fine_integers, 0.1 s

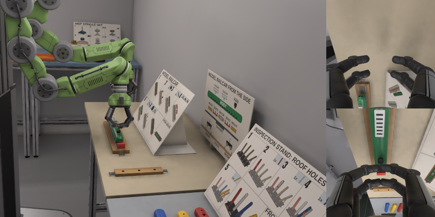R 465 -134 86, 7 -25 -97, 96 26 0, 0, tips 18 -8 131, 18 5 131, -18 6 131, -18 -6 131. L 438 290 98, 1 0 -100, 96 27 1, 45, tips 18 31 131, 18 -31 130, -18 -31 131, -18 30 130. Base. Camera 589 -1543 681, 3 94 -33, 100 0 9
46520,-13431,8558,17720,23231,-2357,0,1810,-781,13059,1842,479,13070,-1842,595,13079,-1842,-615,13114,43780,28955,9796,18989,24963,75,4541,1839,3060,13068,1842,-3081,13041,-1842,-3088,13064,-1842,3044,13032,0,0,0

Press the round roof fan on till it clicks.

46498,-14175,8599,17736,23237,-2342,331,1810,-1325,13058,1842,1127,12968,-1842,1143,12980,-1842,-1067,13014,43813,28966,9766,18990,24964,85,4566,1863,3072,13091,1842,-3038,13030,-1842,-3044,13052,-1842,3070,13040,10,-5,0
